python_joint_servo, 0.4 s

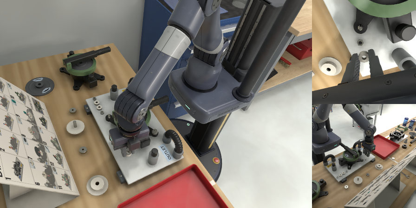R joints -23 45 82 0 53 -63, 506 192 50, -1 0 -100, -100 7 1, 20. Torso joints 543. Base. Camera 709 546 740, -42 -53 -74, -86 50 13
arm.servo_j([-0.403, 0.780, 1.436, 0.006, 0.930, -1.102])
arm.gripper.move(0.020)
torso.move(0.543)
base.move(0.000, 0.000, 0.000)

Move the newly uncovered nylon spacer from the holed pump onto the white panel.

arm.servo_j([-0.425, 0.851, 1.422, 0.005, 0.868, -1.145])
arm.gripper.move(0.015)
